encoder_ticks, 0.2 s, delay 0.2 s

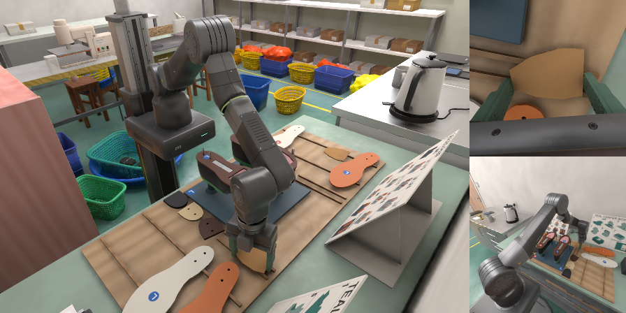R joints 15 69 53 0 58 59, 686 -231 29, 0 0 -100, 96 29 0, 84. Torso joints 505. Base. Camera 997 -575 650, -59 58 -56, 71 70 -3
2214,2832,2652,2047,2707,2716,84,505,0,0,2048

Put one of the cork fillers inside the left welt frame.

2214,2820,2654,2047,2718,2713,82,505,0,0,2048
